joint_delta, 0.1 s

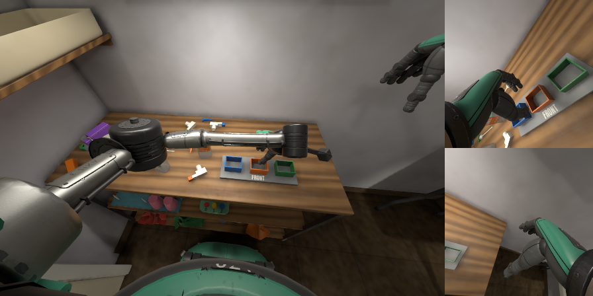R joints 72 79 -40 117 71 -89 42, 477 -353 355, 0 0 -100, 98 -18 0, 96, tips 15 -12 123, 21 106 124, 4 106 125, -13 107 122, -28 104 102. L joints 74 3 -88 92 30 -99 74, 454 -92 105, -1 27 -96, -100 8 3, 46, tips 16 -17 124, 24 -79 126, 6 -77 126, -10 -40 66, -21 -39 59. Torso joints 256. Base. Camera 128 7 543, 62 8 -78, 11 -99 -1

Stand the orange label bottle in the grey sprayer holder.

R500500500501500500501500t500500500 L500682577653574601450496t499498500i500504500m500503500r500500500l500500500 B500500500
